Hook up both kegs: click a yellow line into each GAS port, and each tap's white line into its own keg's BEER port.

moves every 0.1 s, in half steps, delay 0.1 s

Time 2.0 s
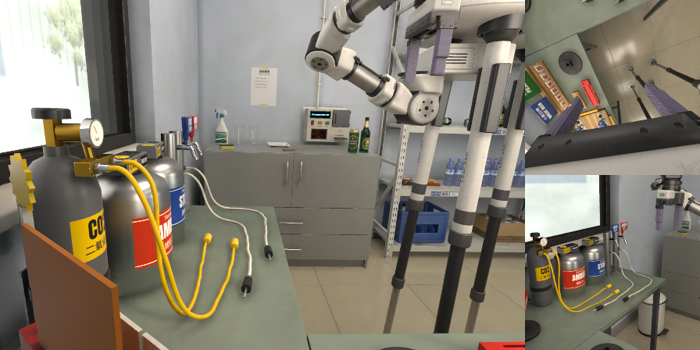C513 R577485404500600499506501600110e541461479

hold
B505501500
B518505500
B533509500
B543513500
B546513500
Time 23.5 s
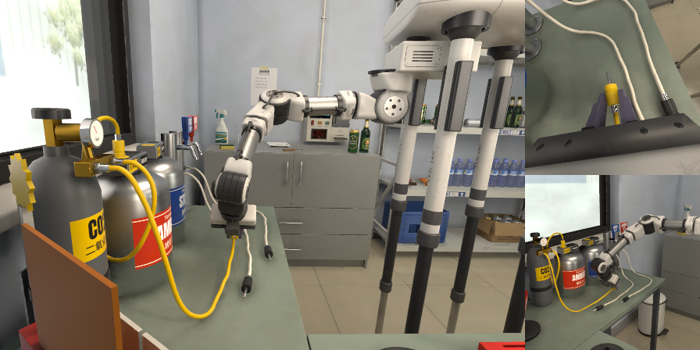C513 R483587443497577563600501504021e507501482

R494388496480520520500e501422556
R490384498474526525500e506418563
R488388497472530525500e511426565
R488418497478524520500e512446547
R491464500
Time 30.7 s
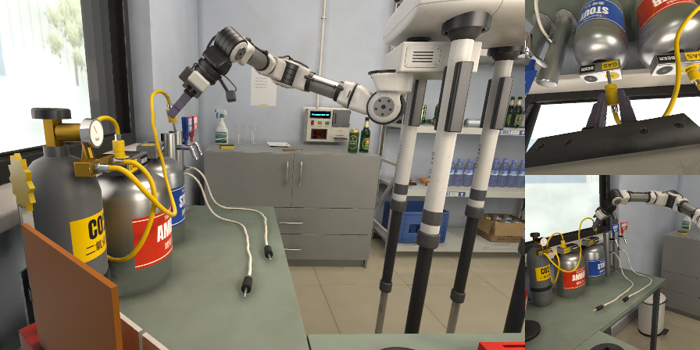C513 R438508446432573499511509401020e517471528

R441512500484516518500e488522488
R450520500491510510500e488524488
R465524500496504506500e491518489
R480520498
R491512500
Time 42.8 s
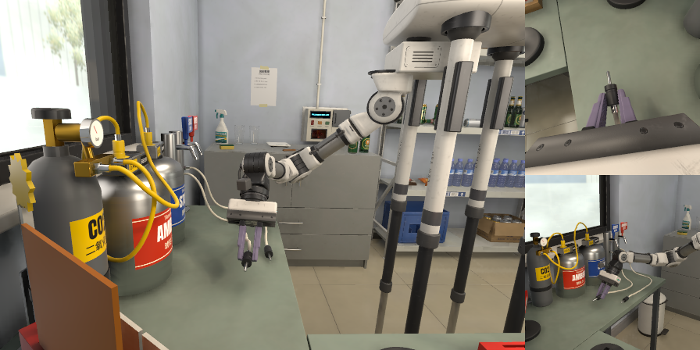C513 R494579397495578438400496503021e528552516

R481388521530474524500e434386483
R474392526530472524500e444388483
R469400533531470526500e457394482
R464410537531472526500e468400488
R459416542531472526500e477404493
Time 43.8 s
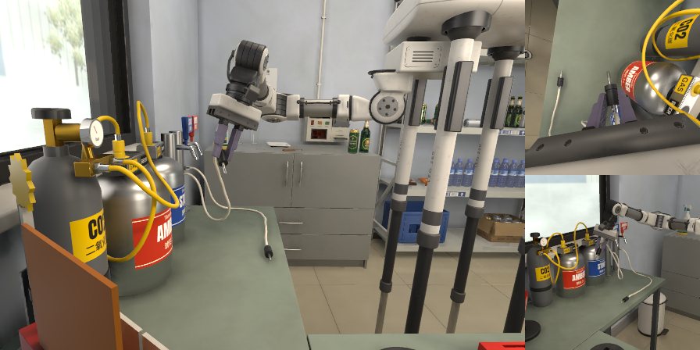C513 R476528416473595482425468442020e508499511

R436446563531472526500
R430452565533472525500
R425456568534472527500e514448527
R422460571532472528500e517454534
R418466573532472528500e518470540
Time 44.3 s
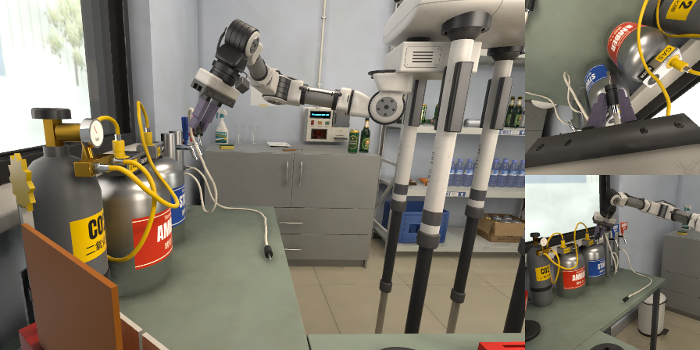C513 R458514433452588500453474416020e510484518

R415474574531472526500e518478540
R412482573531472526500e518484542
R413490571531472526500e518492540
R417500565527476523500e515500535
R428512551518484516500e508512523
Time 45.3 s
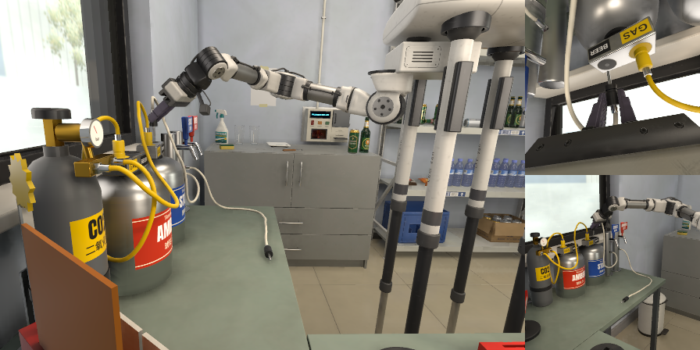C513 R421513462425566508489500401020e516481531

hold
hold
hold
hold
hold
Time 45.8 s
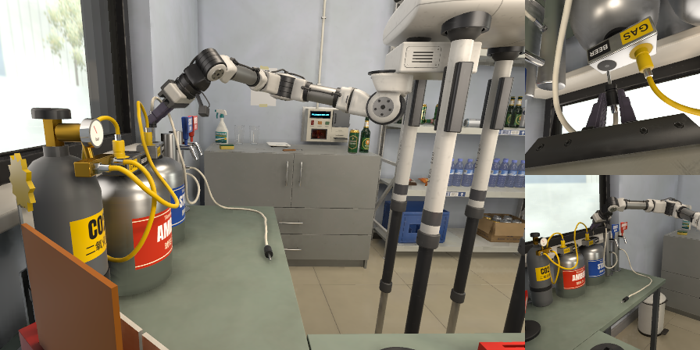C513 R420513462425566508489500401020e515482531

hold
hold
hold
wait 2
R498502501501500502500
R498506501
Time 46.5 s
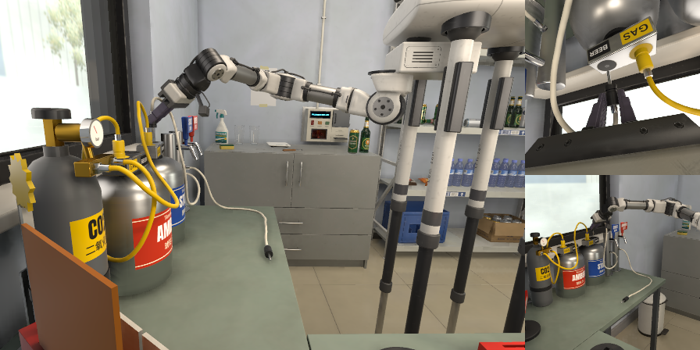C513 R420513462425566508489500401020e515482531

R498510501
R500512500
R500512500
R500512500
R500514500
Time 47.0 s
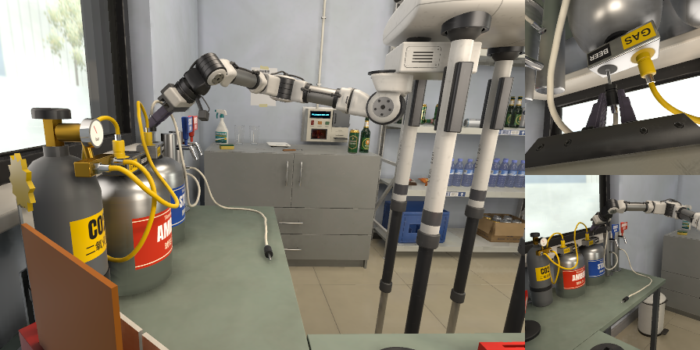C513 R420516462425566508489500401020e515484531

R500514500
R500508500
hold
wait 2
R500500500
R500506500
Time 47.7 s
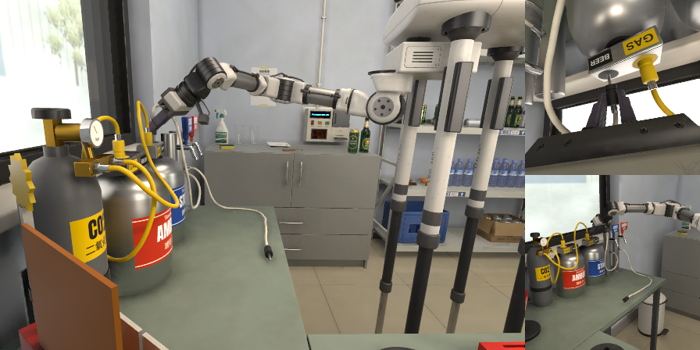C513 R420518462425566508489500401020e515485531

R500514500501500497500
R498522501500498496500
R498528501499500494500
R498534501499500494500e496508495
R498536501499500494500e499504498
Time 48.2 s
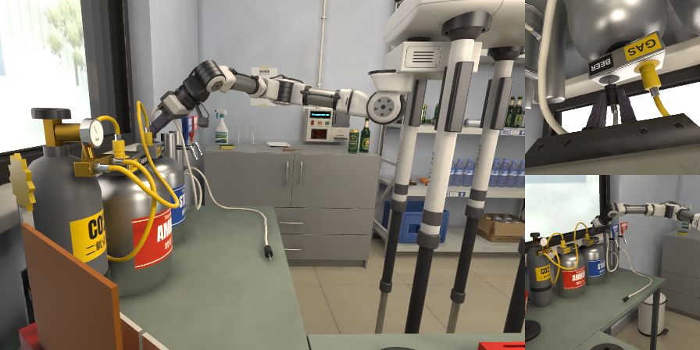C513 R420521462426567508489500401021e515487531

R498542501e496512495
R498548501500500491500
R498544501
R498538501
hold
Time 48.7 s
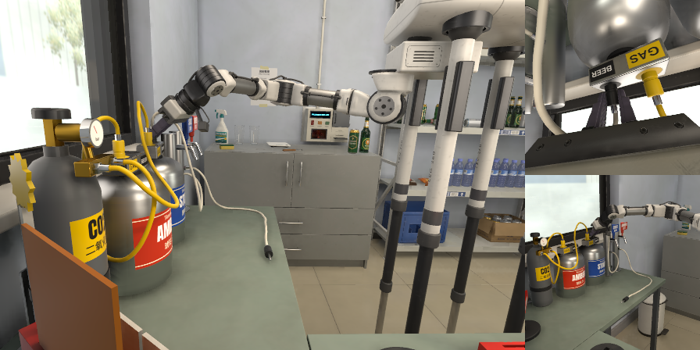C513 R420524462426566508490500401021e515488531

hold
R498536501
R498538501
hold
R498536501
R498526501501500493500
R500514500501500497500
R502504499502500499500
R502496499501500502500
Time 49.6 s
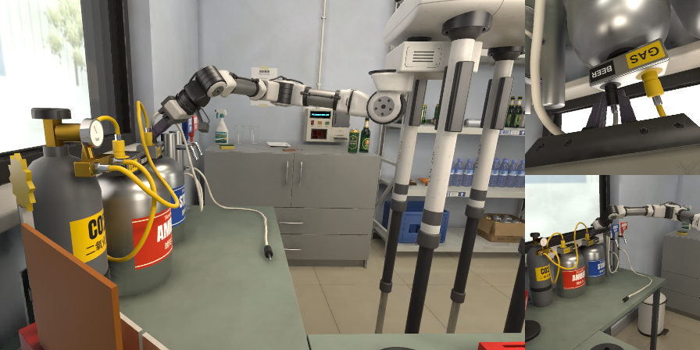C513 R420524462425566508490500401020e515488532

R502494499
hold
hold
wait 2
R502496499
R500498500500500500524
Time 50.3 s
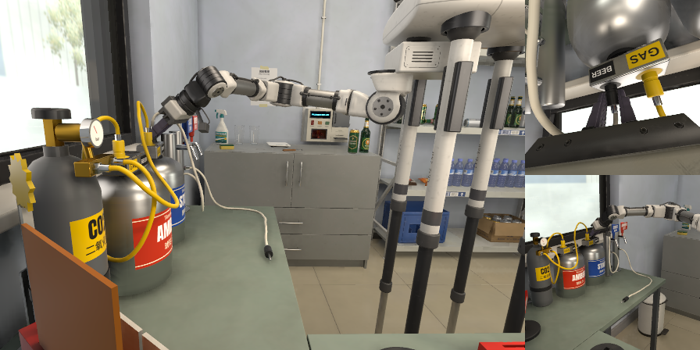C513 R420524462425565508489500401020e515488532

hold
hold
hold
hold
R501504502
hold
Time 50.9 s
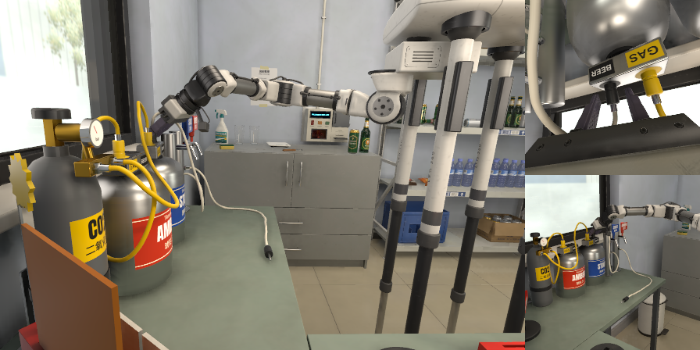C513 R420523462425565508490500401044e515488532

hold
hold
R518498496
R539494494e507486512
R560490492e513480520
R578494490499502498500e515484524
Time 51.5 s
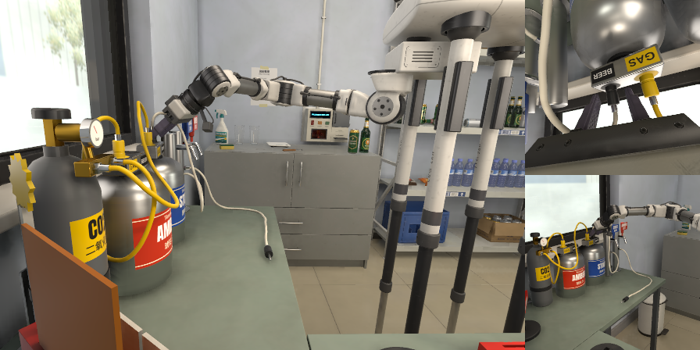C513 R424523461425565508490500401044e516487533

R601504482494506492500e511496519
R617514478487514484500e506506515
R622524475476522475500e502520510
R620532476472526471500e498532505
R612538477470528467500e497538503
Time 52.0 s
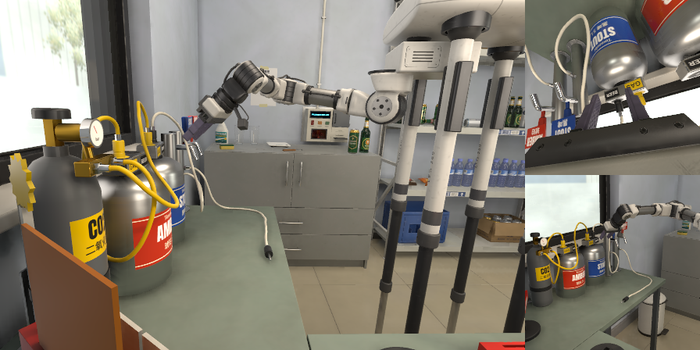C513 R452525456433573507480492402044e518487538

R602542478469530468500e496544502
R593544477469530468500e496556502
R584544479469528468500e502556506
R578546479469528468500
R572546480470528467500
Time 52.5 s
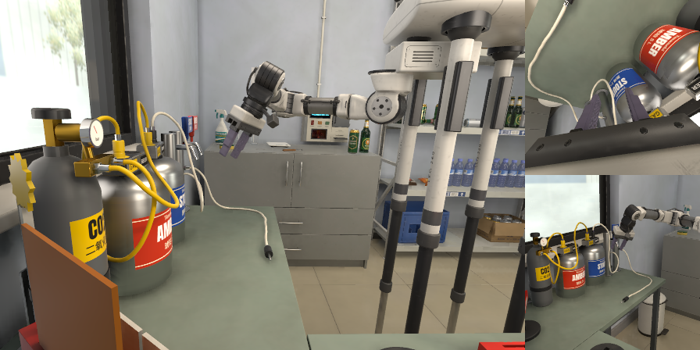C513 R479535450457590498451475416044e518499539

R565548478470528467500
R557548480469528468500
R551548482469528468500e530576518
R547550484469528468500e537576519
R540552482469528470500
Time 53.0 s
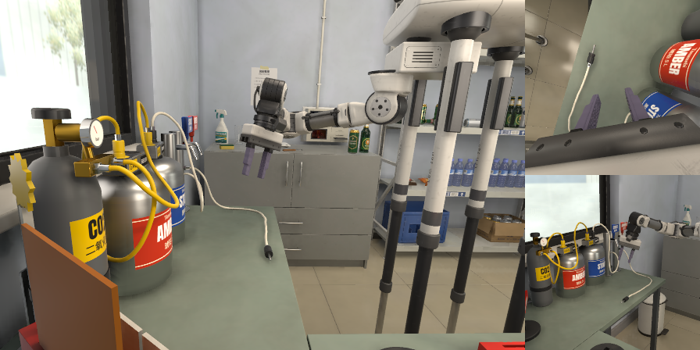C513 R496548445483596479424473441044e523519542

R534554483469528470500
R529558485469526470500
R525562487469526470500
R519566489471526469500e576586508
R513570490472526471500e578578503
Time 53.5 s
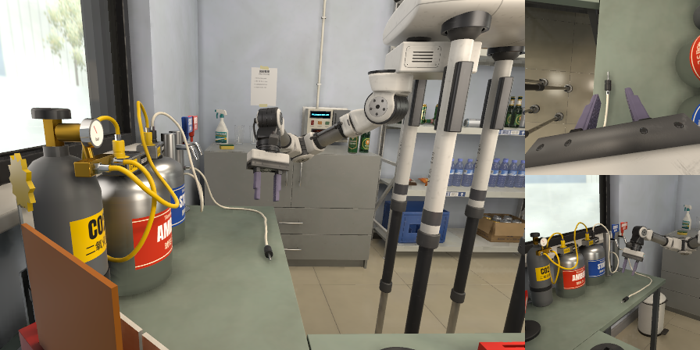C513 R505563441502588453406486470044e538544546

R508570492477522477500
R505566496485514485500
R501556497
R500542500499502498500
R499522503
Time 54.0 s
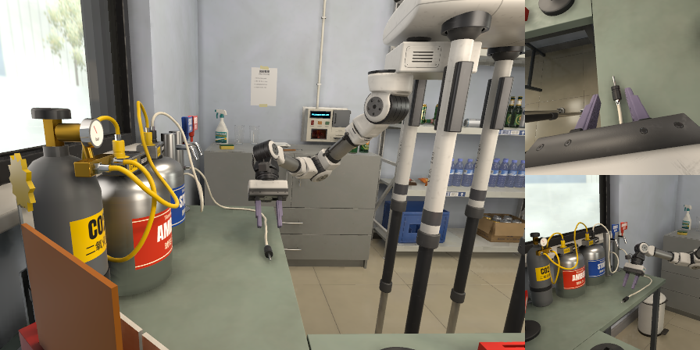C513 R507581439508577437401500487044e555560545

R500506500
hold
hold
hold
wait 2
R498512496
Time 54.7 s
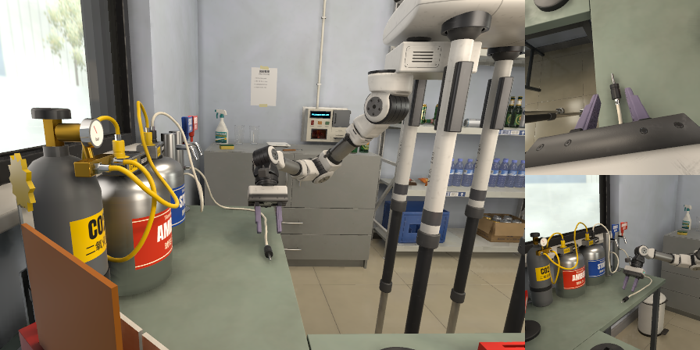C513 R507584439508578438401500488044e556561544

R499524492
R499536487500502500500e506508493
R499540487
R500538489
R500532491
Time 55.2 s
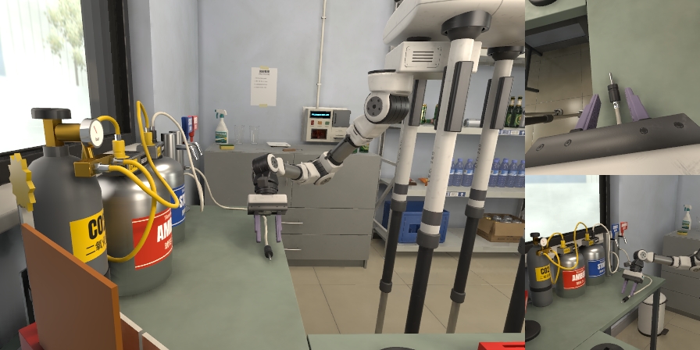C513 R506591437508578437401500489044e557563543

R501524493
R500516496
R500508500
hold
R500500500
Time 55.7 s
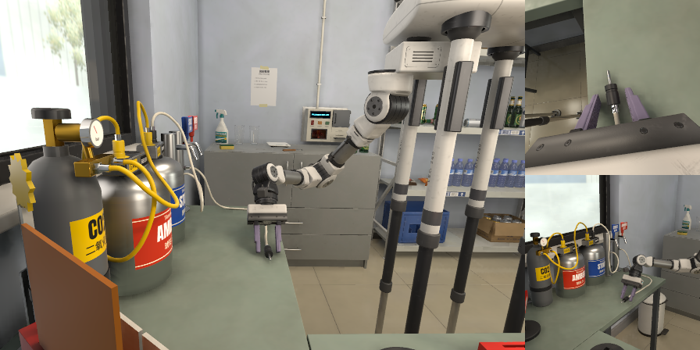C513 R506597435507578437401500489044e559565541

R500500500500500500460
R500500500500500500460
R500500500500500500460
hold
R500500500500500500466
hold
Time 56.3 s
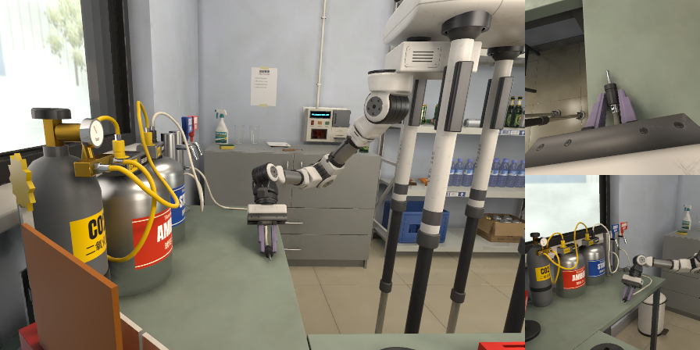C513 R506597435507578437401500489021e559565541

hold
hold
R500482500
R500460500
R499436498e475480507
R497418499e465472509
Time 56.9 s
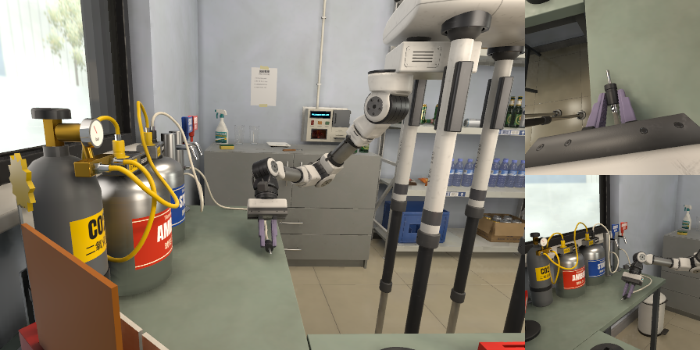C513 R506591435507578438401500489021e558564541

R493398499503494507500e446458506
R490382498508488514500e427440503
R483376496512482519500e411420497
R476378495516478521500e406404489
R468380492518476527500e407392482
